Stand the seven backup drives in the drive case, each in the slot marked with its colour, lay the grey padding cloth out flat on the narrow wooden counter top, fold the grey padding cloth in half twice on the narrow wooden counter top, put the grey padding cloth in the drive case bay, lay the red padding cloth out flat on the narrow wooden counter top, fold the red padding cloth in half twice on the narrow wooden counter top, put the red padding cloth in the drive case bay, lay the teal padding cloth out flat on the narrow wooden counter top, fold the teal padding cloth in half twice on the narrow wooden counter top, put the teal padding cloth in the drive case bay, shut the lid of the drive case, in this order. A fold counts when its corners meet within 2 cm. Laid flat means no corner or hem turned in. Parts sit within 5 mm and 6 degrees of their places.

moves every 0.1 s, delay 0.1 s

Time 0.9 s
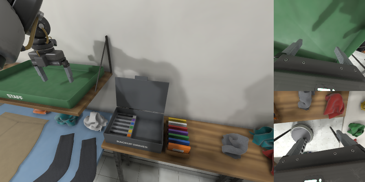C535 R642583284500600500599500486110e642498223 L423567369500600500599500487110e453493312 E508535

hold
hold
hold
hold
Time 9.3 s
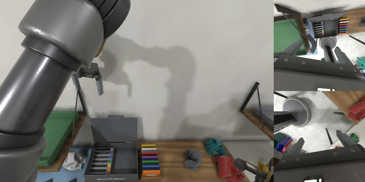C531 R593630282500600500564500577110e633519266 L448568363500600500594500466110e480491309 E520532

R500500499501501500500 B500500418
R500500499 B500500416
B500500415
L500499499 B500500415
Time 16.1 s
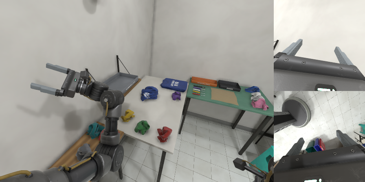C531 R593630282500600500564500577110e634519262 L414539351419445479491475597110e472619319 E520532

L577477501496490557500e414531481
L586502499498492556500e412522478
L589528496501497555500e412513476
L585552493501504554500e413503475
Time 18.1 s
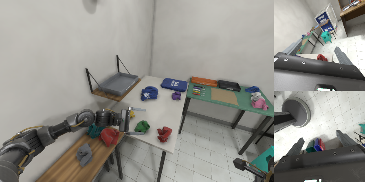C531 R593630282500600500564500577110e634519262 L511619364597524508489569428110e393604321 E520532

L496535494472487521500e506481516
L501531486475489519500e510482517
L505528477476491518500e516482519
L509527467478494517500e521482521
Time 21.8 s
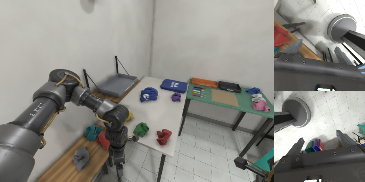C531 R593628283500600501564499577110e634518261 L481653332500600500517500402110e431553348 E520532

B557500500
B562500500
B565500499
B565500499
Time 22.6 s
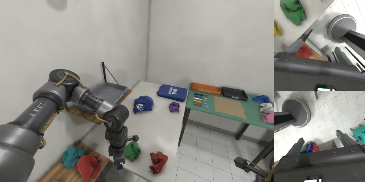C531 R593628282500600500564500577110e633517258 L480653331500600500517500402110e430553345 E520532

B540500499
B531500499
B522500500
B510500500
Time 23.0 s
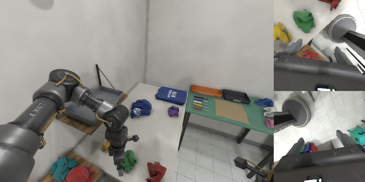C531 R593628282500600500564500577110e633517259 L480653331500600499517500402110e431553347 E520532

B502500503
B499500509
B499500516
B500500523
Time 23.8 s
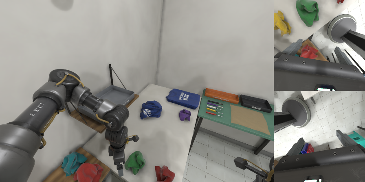C531 R593628282500600500564500577110e634517259 L480653331500600500517500402110e433553349 E520532

L498500499 B500500555
B500500561
R499500501 B500500565
B500500569
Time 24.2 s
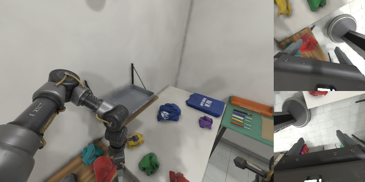C531 R593628282500600500564500577110e634517262 L480653331500600500517500402110e431553349 E520532

B500500574
L499499499 B500500578
B500500580
B500500582
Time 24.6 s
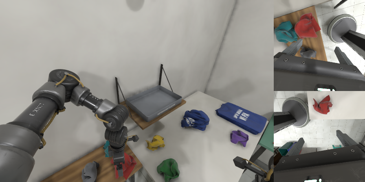C531 R593628282500600500564500577110e635517258 L480653331500600500517500402110e435553351 E520532

B500500584
B500500584
B500500585
B500500585
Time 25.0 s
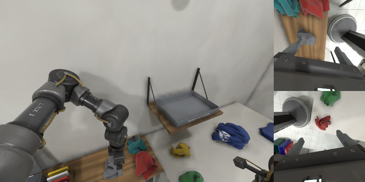C531 R593628282500600500564500577110e633517262 L480653331500600500517500402110e431553349 E520532

B500500583
B500500583
B500500581
B500500576
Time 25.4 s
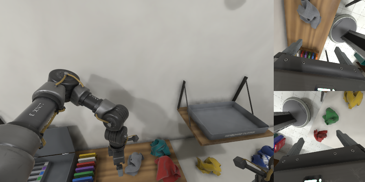C531 R593628282500600500564500577110e635517257 L480653331500600500517500402110e435553351 E520532

B500500572
B500500568
B500500565
B500500559
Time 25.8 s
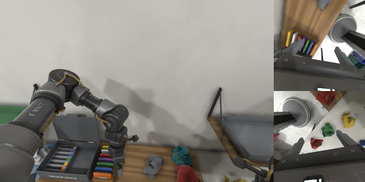C531 R593628282500600500564500577110e635517258 L480653331500600500517500402110e434553350 E520532

B500500554
B500500548
B500500541
R501500499 L501500500 B500500534
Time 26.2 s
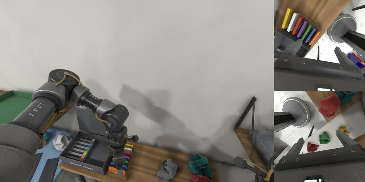C531 R593628282500600500564500577110e635517260 L480653331500600500517500402110e433553349 E520532

B500500529
B500500521
B500500514
R501500499 L501499499 B500500507
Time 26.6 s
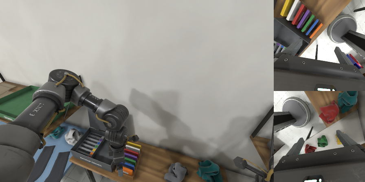C531 R593628282500600500564500577110e634517261 L480653331500600500517500402110e432553349 E520532

hold
hold
L501500500
hold
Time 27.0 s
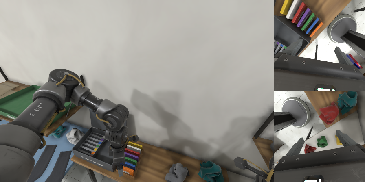C531 R593628282500600500564500577110e634517262 L480653331500600500517500402110e431553349 E520532

hold
hold
E493512
E477537
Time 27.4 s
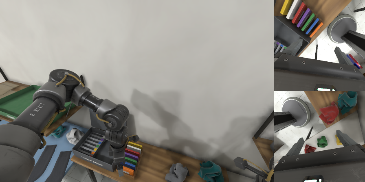C531 R593628282500600500564500577110e634517262 L481653331500600500518500402110e432553349 E520532

E459565
E448582
E452577
E468552
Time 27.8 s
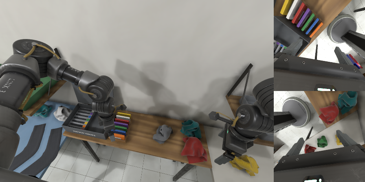C547 R583623300500600500551500586110e626512286 L464648329500600500534500406110e413547339 E510547

hold
hold
hold
hold
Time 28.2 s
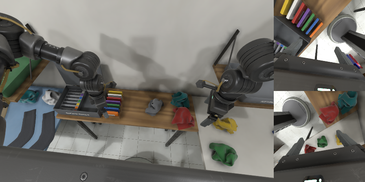C554 R577620308500600500544500590110e622509298 L456645328500600500541500409110e404545333 E506554

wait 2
L500501501500498500500
L500503501500495500500
L501506502500490500500
L501508503500486500500
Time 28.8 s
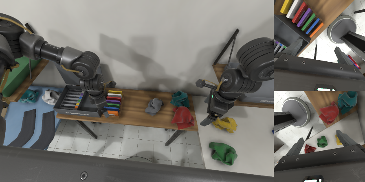C554 R577620308500600500544500590110e622509298 L456646328500600500545500411110e404545333 E506554

L501510504500484500500
L501510505500483500500
L502510505500483500500
L502510504500483500500
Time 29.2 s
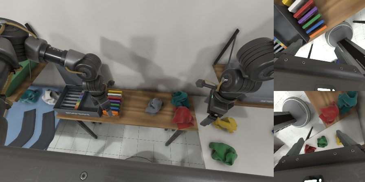C554 R577620308500600500544500590110e622509298 L456650330500600499564500424110e405549333 E506554

L501511504501483500500
L501511505501482500500
L501511504500482500500e502506501
L501510504500483500500
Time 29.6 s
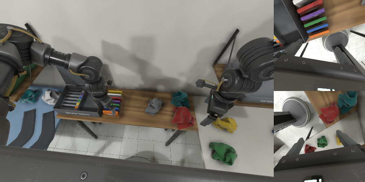C554 R577620308500600500544500590110e622509298 L457654332500600500581500442110e405553333 E506554

L501510504500483500500
L502509505500483499500
L502510504500483499500
L501510505500483500500
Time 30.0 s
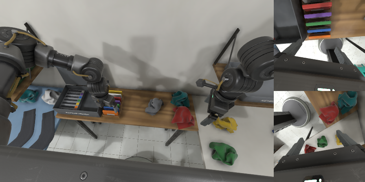C554 R577620308500600500544500590110e622509298 L457658334500600500593500463110e406556334 E506554

L501510504500484500500
L501509504500485500500
L501507503501488500500
L501505502501492500500
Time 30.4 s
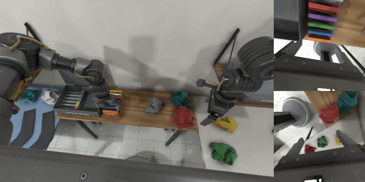C554 R577620308500600500544500590110e622509298 L458662335500600499599500485110e406560333 E506554

hold
L500501500500499500500
hold
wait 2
L500503500
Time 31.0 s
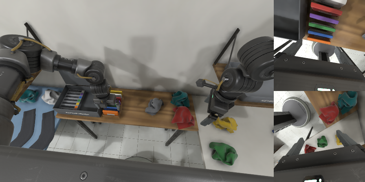C554 R577620308500600500544500590110e622509298 L458663336500600500600500490110e407561333 E506554

L500508500
L500515499
L500521499500500500495e504512499
L500523500
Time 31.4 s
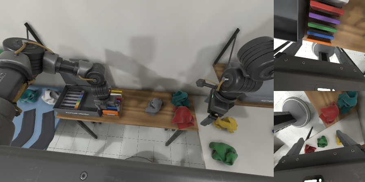C554 R577620308500600500544500590110e622509298 L458667335500600500599500490110e407564333 E506555

L499523500500500500487
L500518500
L500512499
L500513499500500500491
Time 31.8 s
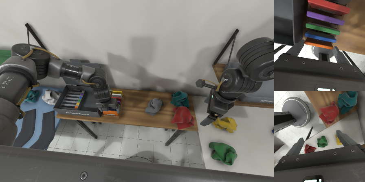C554 R577620308500600500544500590110e621510299 L458674337500600500600500490097e408569333 E506554

hold
hold
hold
hold
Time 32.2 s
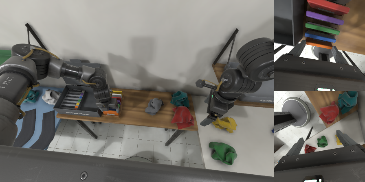C554 R577620308500600500544500590110e621510299 L458674337500600500599500490088e408569333 E506554

hold
hold
hold
hold
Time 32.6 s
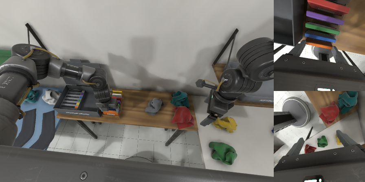C554 R577620308500600501544500590110e621510299 L458674337500600500599500490088e408569334 E506554

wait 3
L499511500
L499508500
L499504499
L499499499500500500515
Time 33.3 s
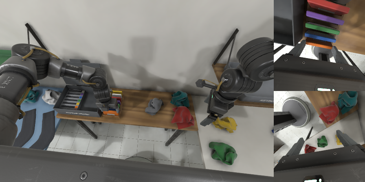C554 R577620308500600500544500590110e621509299 L458674336500600500599500490088e408569333 E506554

L499497499
L499496500500500500522
hold
hold
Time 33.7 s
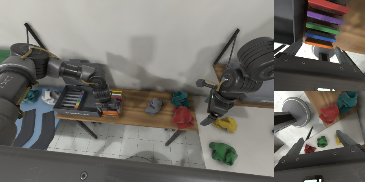C554 R577620308500600500544500590110e622509298 L458673335500600500599500490110e408568332 E506554

hold
hold
hold
hold
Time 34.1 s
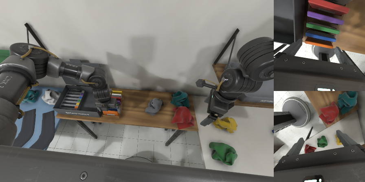C554 R577620308500600500544500590110e622509298 L458673336500600500599500490110e408568332 E506554

hold
hold
hold
L500502500
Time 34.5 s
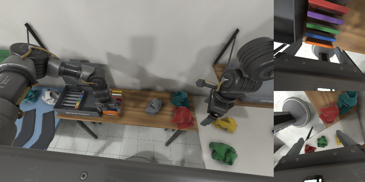C554 R577620308500600500544500590110e622509298 L458673336500600500599500490110e408568332 E506554

L500504500
L500506499
L500507500
L500507500
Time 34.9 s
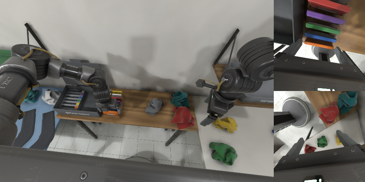C554 R577620308500600500544500590110e622509298 L458674335500600500599500490110e408569332 E506554

L500505500
L500503500
L500501500
hold
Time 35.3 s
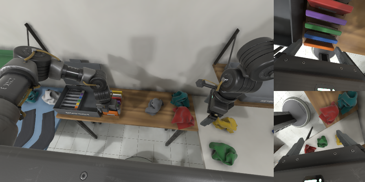C554 R577620308500600500544500590110e622509298 L458676336500600500599500490110e409571332 E506554

hold
L500500500500500500478
hold
hold
hold
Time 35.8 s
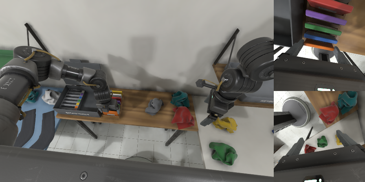C554 R577620308500600500544500590110e622509298 L458676336500600500599500490100e409571332 E506554

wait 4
L500496500
L500492500
L500485500e498488502
L500480499e498483503
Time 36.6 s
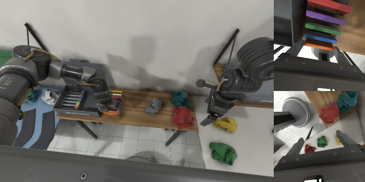C554 R577620308500600500544500590110e622509298 L458675336500600500599500490099e408570332 E506554

L499475501
L498472501
L497468503
L494467505
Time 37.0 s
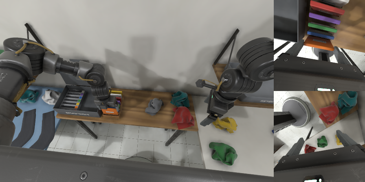C554 R577620308500600500544500590110e622509298 L457664336500600500599500490099e406560333 E506554

L486471506
L477478506
L465486507e468485487
L456493508e464489483
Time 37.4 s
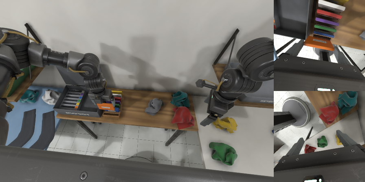C554 R577620308500600500544500590110e621509298 L452654338500600500599500490099e400554331 E506554

L450498508e461494479
L448500508e460495476
L448500508e464495476
L449500508e468495477
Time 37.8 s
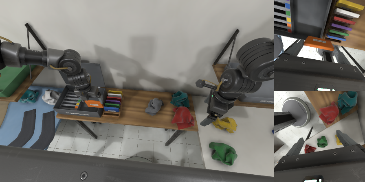C554 R577620308500600500544500590110e622510298 L433652341500600500599500490099e385551323 E506554

L448499508e470496475
L448499507e472497476
L448499508e475498477
L448501508e479499478
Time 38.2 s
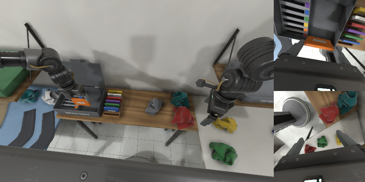C554 R577620308500600500544500590110e622509298 L412652345500600500599500490099e372549313 E506554

L449500508e482497481
L449500508
L456502507
L465505505
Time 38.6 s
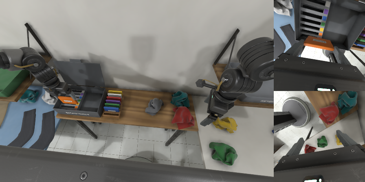C554 R577620308500600500544500590110e622509298 L391652348500600500599500490099e364548305 E506554

L478507503
L490506502
L497503501
hold
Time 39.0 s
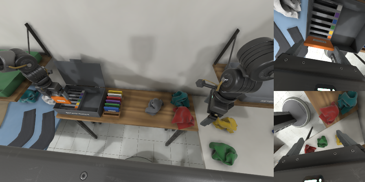C554 R577620308500600500544500590110e622509298 L381655349500600500599500490099e363550303 E506554

hold
hold
hold
L500502500
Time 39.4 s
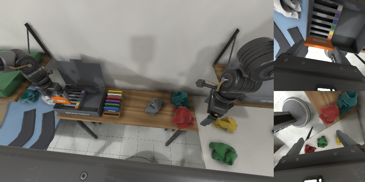C554 R577620308500600500544500590110e622509298 L381655349500600500599500490099e363550303 E506554

L500505500
L499509500
L499512500
L499514500
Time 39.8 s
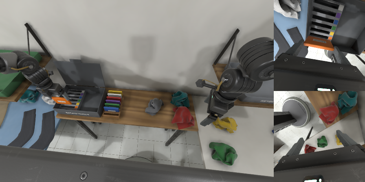C554 R577620308500600500544500590110e622509298 L380658350500600500599500490099e363551303 E506554

L499515500e502514502
L499516500e502514501
L500515499e503511503
L500511500
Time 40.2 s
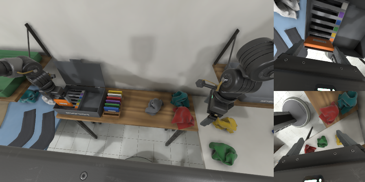C554 R577620308500600500544500590110e622509298 L380665350500600500599500490099e364556304 E506554

L501506500
L501502500
hold
hold
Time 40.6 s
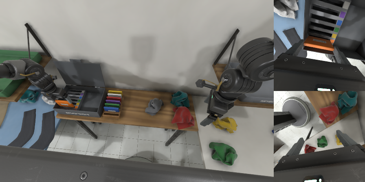C554 R577620308500600500544500590110e622509298 L380667350500600500599500490099e365558305 E506554

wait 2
L500501500
L500502500
L500504500
L500505500
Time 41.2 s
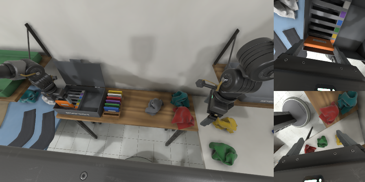C554 R577620308500600500544500590110e622509298 L380668350500600500599500490099e365559305 E506554

L500506499
L500506500
L500505500
L500503500
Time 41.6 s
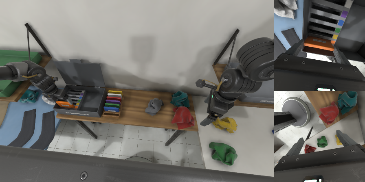C554 R577620308500600500544500590110e622509298 L380671350500600500599500490099e366560306 E506554

L500501499
hold
hold
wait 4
L500500499500500500511
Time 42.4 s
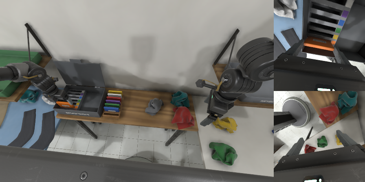C554 R577620308500600500544500590110e622509298 L380672350500600500599500490099e366561306 E506554

hold
hold
hold
hold
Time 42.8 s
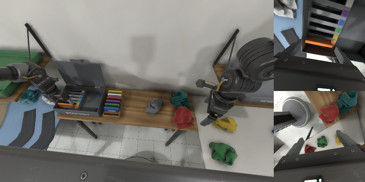C554 R577620308500600500544500590110e622509298 L380672349500600500599500490110e366561306 E506554

hold
L501495500
L505490500
L513485499
L523484498
L535488496
